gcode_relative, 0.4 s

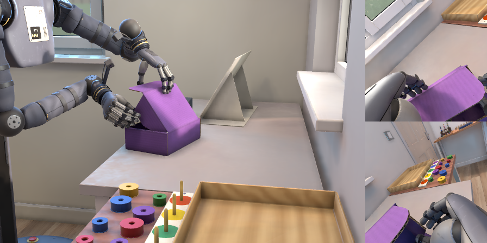R 481 -60 118, 90 5 -44, 5 -100 0, 17, tips 15 31 125, 21 62 125, 4 63 125, -12 62 121, -28 63 109. L 501 51 185, -1 -7 -100, -97 26 -1, 81, tips 15 1 124, 21 -95 126, 4 -95 125, -12 -95 122, -27 -95 107. Base. Camera 922 -1394 436, -21 95 -24, 98 22 0

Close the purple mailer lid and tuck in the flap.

T1 G91 G1 X-30.4 Y-11.9 Z3.6 A-0.9 B8.5 C14.2 S29.8
T1 M100 (thumb) 0.0 -5.4 0.1
T1 M100 (index) 0.0 5.8 0.1
T1 M100 (middle) 0.0 4.7 0.1
T1 M100 (ring) 0.0 5.6 0.0
T1 M100 (little) 0.2 6.1 0.1
T2 G91 G1 X0.0 Y0.0 Z0.0 A0.0 B0.0 C0.0 S79.5
T2 M100 (middle) 0.4 1.3 -0.1
